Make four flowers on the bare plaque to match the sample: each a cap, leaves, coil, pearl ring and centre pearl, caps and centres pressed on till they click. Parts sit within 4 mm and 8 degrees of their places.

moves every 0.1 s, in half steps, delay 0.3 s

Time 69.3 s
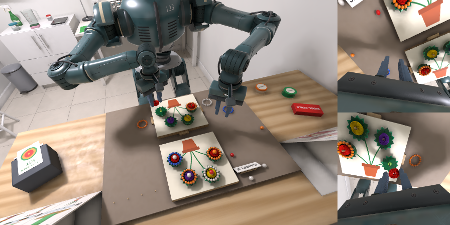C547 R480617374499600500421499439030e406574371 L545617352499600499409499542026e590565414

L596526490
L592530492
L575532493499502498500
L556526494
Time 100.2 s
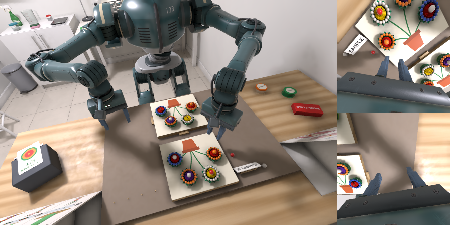C547 R445613344501600499408500461070e381570381 L533620329492599492427499568026e571566401

L522520484
hold
hold
hold
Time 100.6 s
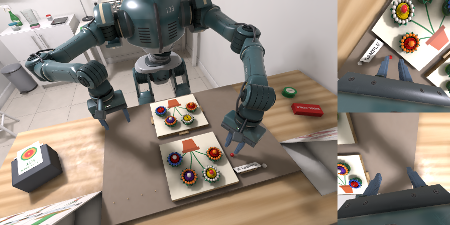C547 R445613344501600499408500461070e381570381 L545627320487599490435499576026e567570399

L500518500
L500536500
L499540498
L500532500
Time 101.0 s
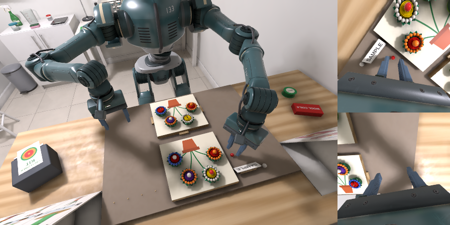C547 R445613344501600499408500461070e381570381 L546628319488599490435500576026e566570399

L500520500
L500512500
hold
hold
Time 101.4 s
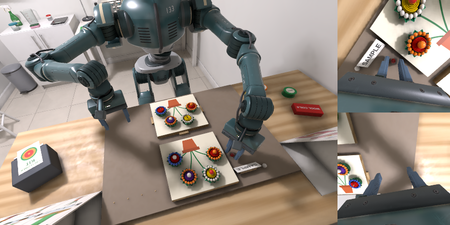C547 R445613344501600499408500461070e381570381 L546635319488599490435500576026e564574399

L500500500500500500474
hold
hold
hold
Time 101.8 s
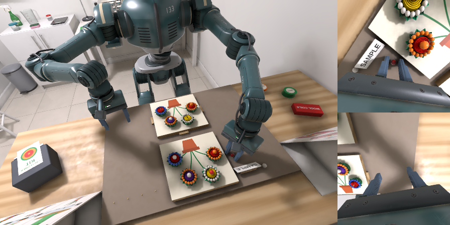C547 R445613344501600499408500461070e381570381 L546637319488599490435500576026e564575399

hold
hold
L500496500
L499476503
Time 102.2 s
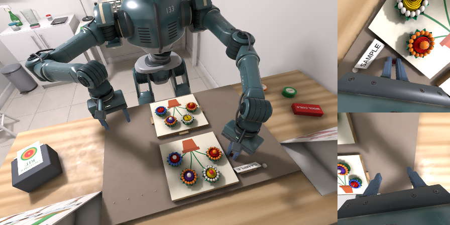C547 R445613344501600499408500461070e381570381 L546637319488599490435500576012e564575399

L496454506500496500500
L480442524500488500500
L462440544500484500500
L451450559500482500500
L445460564501480502500
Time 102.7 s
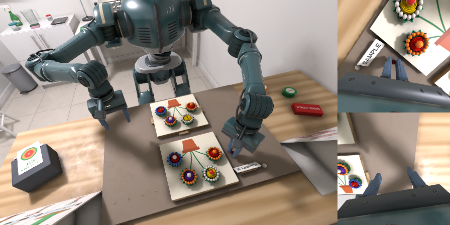C547 R445613344501600499408500461070e381570381 L546634319488599490435500576012e566572399

L440468569501480502500
L438474569501480502500
L438480569503480501500
L438486569502480499500
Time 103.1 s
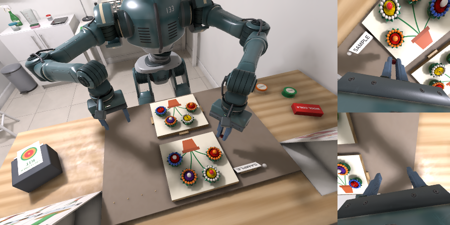C547 R446613344501600499408500461070e381570381 L536621331489599487425500566012e578567405

L437492572500480500500
L438498569501480502500
L449506558503482501500
L462512544502486499500
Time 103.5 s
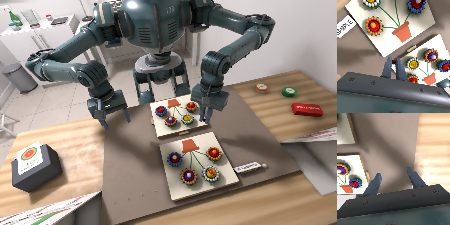C547 R445613344501600499408500461070e381570381 L523616346491599486416500554012e582565407

L478508524
hold
L500500500
hold
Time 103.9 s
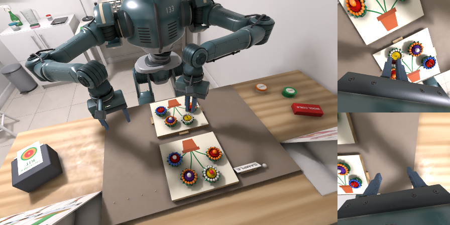C547 R445613344501600499408500461070e381570381 L512617359493599485409500542012e581565406

L501502497
L496508491
L494516485
L495524489
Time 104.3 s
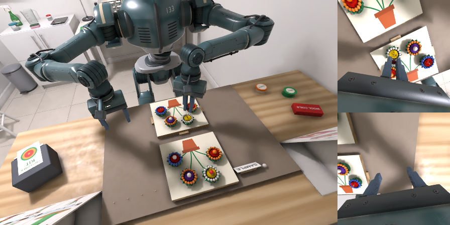C547 R446613344501600499408500461070e381570381 L511617360493599486409500542012e580565406

L498526496
L499526498
L500524500
L500516500
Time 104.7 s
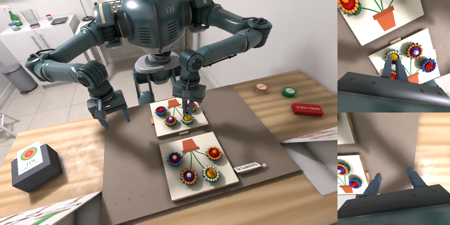C547 R445613344501600499408500461070e381570381 L510621358493599486409500542012e579567405

L500508500501500502510
hold
hold
hold
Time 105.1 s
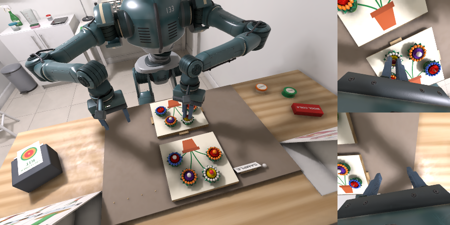C547 R445613344501600499408500461070e381570381 L510625358493599486409500542012e578569405

L500498500
L500488500507500495500
L500478500514500492478
L501482502518500492500
L502492506518500492500
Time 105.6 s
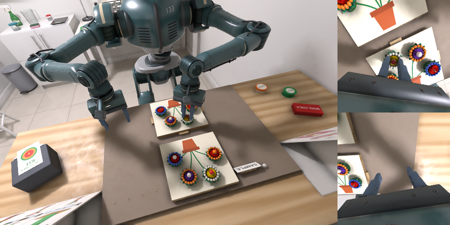C547 R445613344501600499408500461070e381570381 L510625358492599486409499542022e579570405

hold
L501500502504500498500
hold
hold
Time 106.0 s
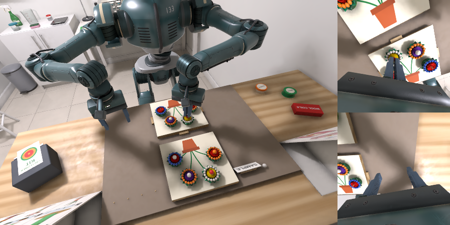C547 R445613344501600499408500461070e381570381 L510622358498600498409499542000e574567402

L500514500
L500524500499500498500
L500528500
L500536500
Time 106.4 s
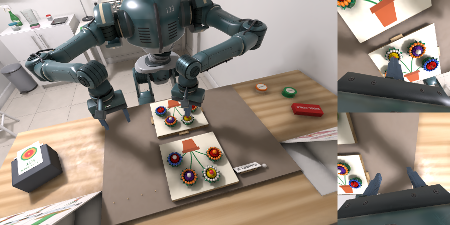C547 R446613344501600499408500461070e381570381 L510622359499600500409499542000e573567402

L500538500
L501534502
L502514499
L508492494501498502522
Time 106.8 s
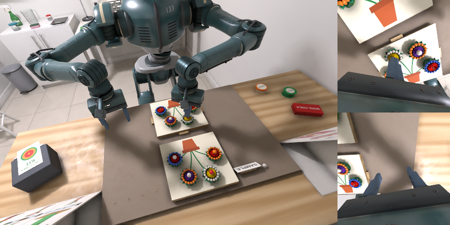C547 R446612344501600499408500461070e381570381 L510623359499600498409500542000e573568402

L532478473495494504500
L556470453489492505500
L570478440485490506500
L573492437485490506500
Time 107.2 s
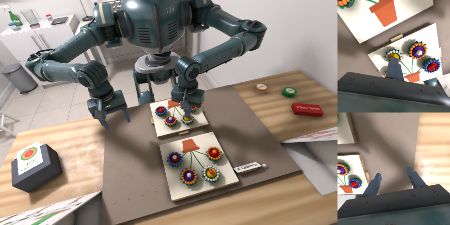C547 R445613344501600500408500461070e381571381 L511623358499600499409500541000e573568402

L575500436486490504500e524496516
L574504439486490504500e522500517
L574508439486490504500e515504511
L574512439486490504500
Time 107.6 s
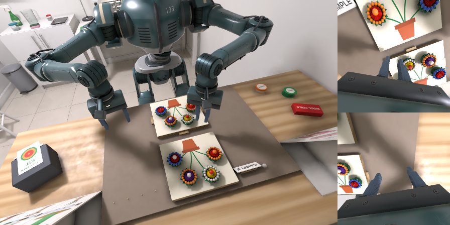C547 R445613344501600499408500461070e381570381 L525619346495599490406499535022e580566406

L573510437484490504500
L572512439484490504500
L572514439486490504500
L573516437486490502500
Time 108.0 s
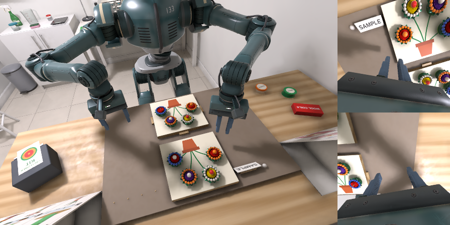C547 R445613344501600499408500461070e381570381 L541620332493598480404499528022e583567409

L571518438486490502500
L569520441486490502500
L559518449487490501500
L542516461489494500500
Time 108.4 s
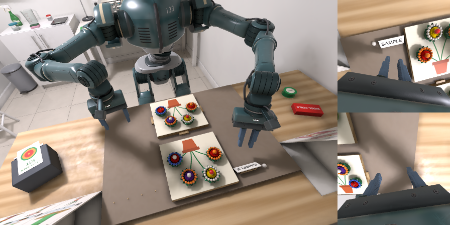C547 R445613344501600499408500461070e381570381 L557623319493595469402499520022e583569408

L523508477494496500500
hold
hold
hold
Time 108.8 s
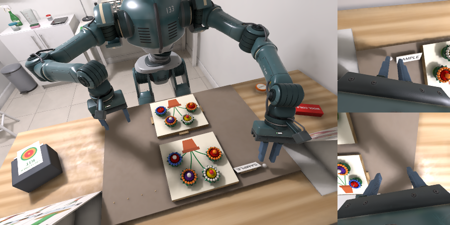C547 R445613344501600499408500461070e381570381 L570627308494592460401499514022e577572405

hold
L500500504 B501500500
L498500510 B504500500
L495502513 B507500500
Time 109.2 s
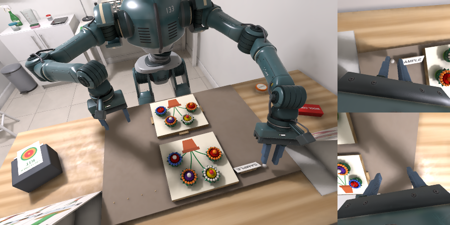C547 R445613344501600499408500461070e381570381 L571627307494591459401499513022e576573404

L495502515 B508500500
L495500515 B508500500
L497500514 B507500500
L498502510 B505500500
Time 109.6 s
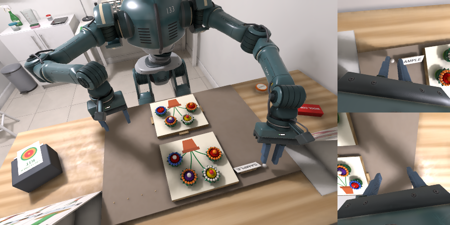C547 R446613342501600499408500461070e382570380 L571627307494591459401499513022e579573405

hold
hold
hold
L500500500
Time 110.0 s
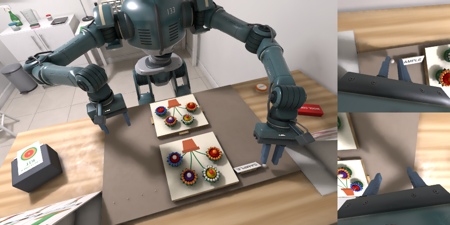C547 R447613339501600500408500461070e382570377 L571628307494591459401499513022e584573404

hold
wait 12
L500500500500498500500
L500500500500492500500
L500498500501484502500
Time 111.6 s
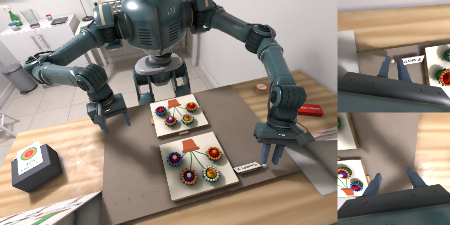C547 R447613339501600499408500461070e382570377 L571628307494591459401499513022e584573404

L500496500503474501500
L500496500503468501500
L500498500503466501500
L502498499503466503500
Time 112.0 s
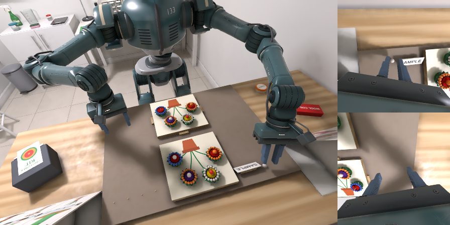C547 R447613339501600499408500461070e382570377 L571627307496591459400498507022e584573404

L502498499502466504500
L500496500501466502500
L501498502503466501500
L503498501503466503500
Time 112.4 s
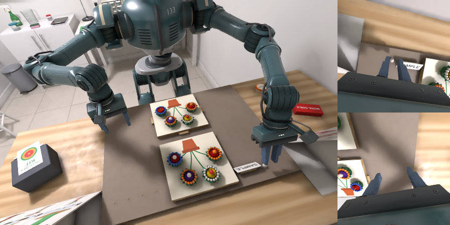C547 R447613339501600499408500461070e382570377 L571627307505592462402497478022e581571402

L502500499502466504500
L503500501501466502500
L503500501501466502500
L503502501502466504500
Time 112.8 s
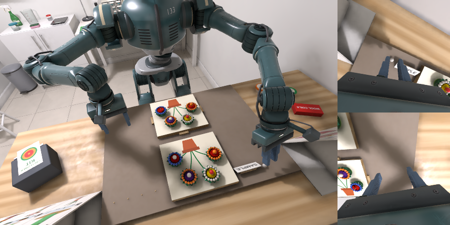C547 R446613339501600499408500461070e382570377 L571626307513593466411495454022e578570400

L502502499500468504500
L502502499499468503500
L502502499501466502500
L503502501502466504500
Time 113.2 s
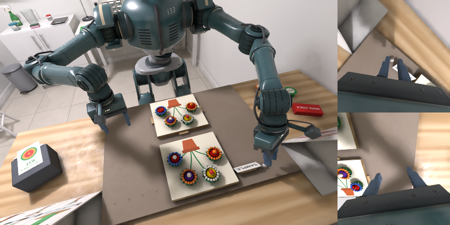C547 R447613339501600499408500461070e382570377 L572627307519594471426494433022e574570398

L501502502500466504500
L501502502499468503500
L503502501501472502500
L500502500501478502500
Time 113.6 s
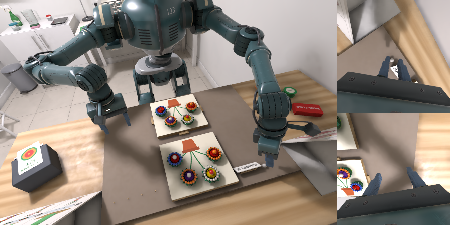C547 R446613339501600499408500461070e382570377 L572627307523595477446492416022e569570395

hold
hold
L502500499500500500500
hold
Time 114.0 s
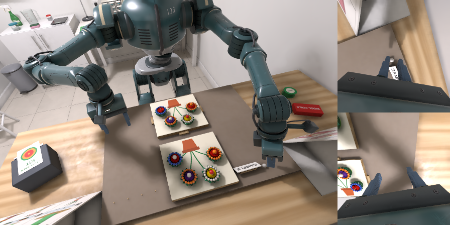C547 R446613339501600499408500461070e382570377 L572628307525595481463492408022e563570393

hold
L498520501
L498538501
L500540500
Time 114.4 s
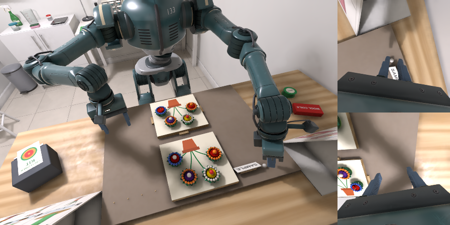C547 R447613339501600499408500461070e382570377 L572628307525595481463492407022e562570393

L500532500
L500520500
L500510500
hold
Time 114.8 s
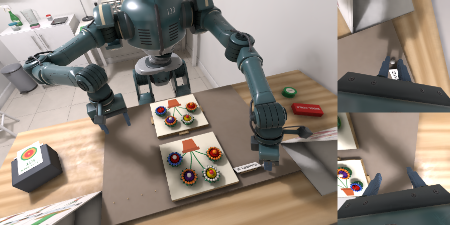C547 R447613339501600499408500461070e382570377 L572635308525595481463492407022e561573393

hold
L500500500498500501478
hold
hold
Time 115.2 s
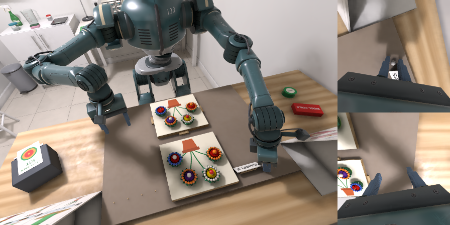C547 R447613339501600499408500461070e382570377 L572637308525595481463492407022e560574392

hold
L500496500
L500474500
L496448502500502500500
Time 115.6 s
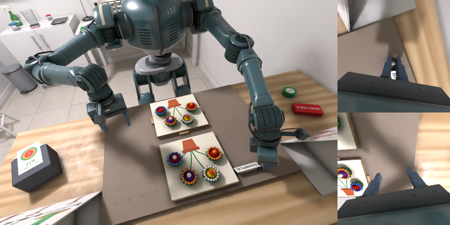C547 R447613339501600499408500461070e382570377 L572637308525595481463491408013e561574393

L481442512500512500500
L467450525500522500500
L455458536502530499500
L441466544502534499500
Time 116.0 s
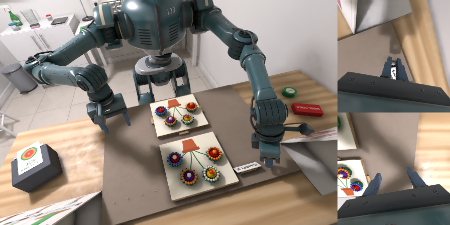C547 R447613339501600499408500461070e382570377 L571629308525595480461491408013e564572393

L429474549500536500500
L427480552501536502500
L427484554503538501500
L425488553503538501500
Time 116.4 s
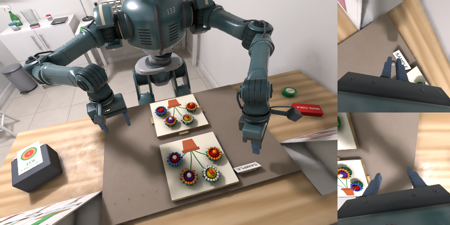C547 R447613339501600499408500461070e382570377 L560620316521594474441491420013e577567399

L424490551501536502500
L427490552500536500500
L427490554500538500500
L427492552500538500500
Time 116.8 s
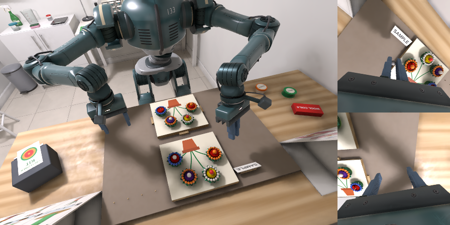C547 R447613339501600499408500461070e382570377 L544617328512595470421491439013e584566404

L427494552503536501500
L425496553503536501500
L425496553500538500500
L425498553500538500500e487496490
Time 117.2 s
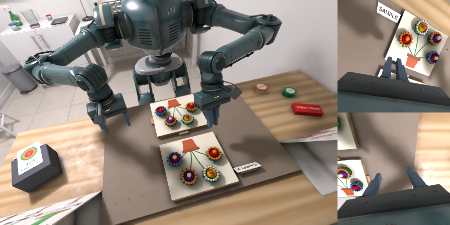C547 R447613339501600499408500461070e382570377 L528615340504594467407491463013e586565405

L427500552500536500500e481492486
L427500552500536500500
L427502552503536501500
L427502552501536502500
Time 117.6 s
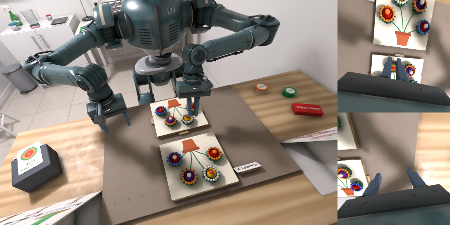C547 R447613339501600499408500461070e382570377 L512614352495594467401491490013e584565403

L425506555500538500500
L427508554500538500500
L433508547500534500500
L445508538500528500500
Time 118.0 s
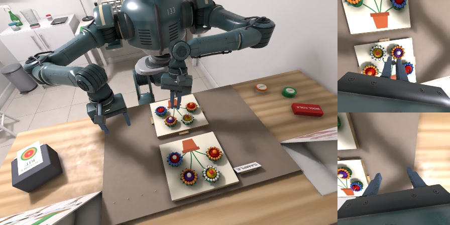C547 R447613339501600499408500461070e382571377 L496615363486594470402491518013e578565400

L465508525501518502500
L485504511
hold
hold
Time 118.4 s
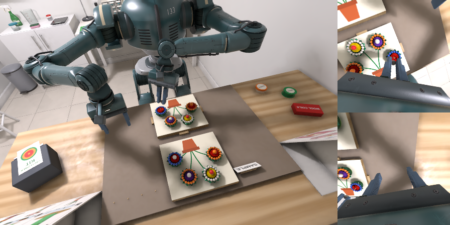C547 R446613339501600499408500461070e382571377 L483616373480594474409492540013e570566395

hold
L498508490
L497518482501500497500
L496524486
L498526494500500500500
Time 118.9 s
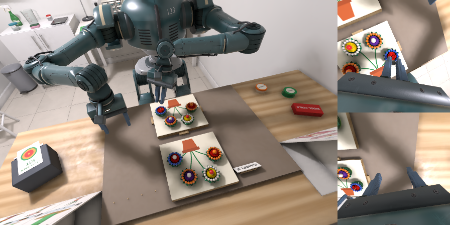C547 R447613339501600499408500461070e382571377 L482617374479594475410491542013e569567395

L500524500
L500522500
L500516500
L500508500500500500510
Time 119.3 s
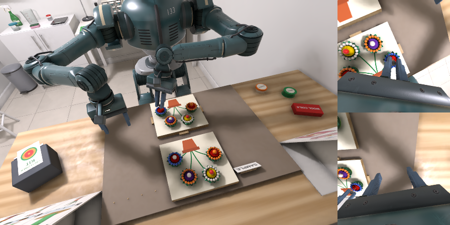C547 R446613339501600499408500461070e382571377 L481621371480595475409492542013e567569395

L500502500
hold
hold
L500498500502500499500
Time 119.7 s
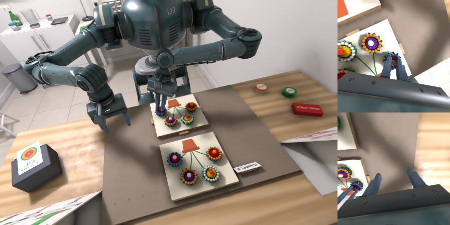C547 R447613339501600499408500461070e382571377 L481625371480595475409492542019e568571395

L500490500510500492500
L500482500518502486477
L502486506521502483500
L505494511523502482500
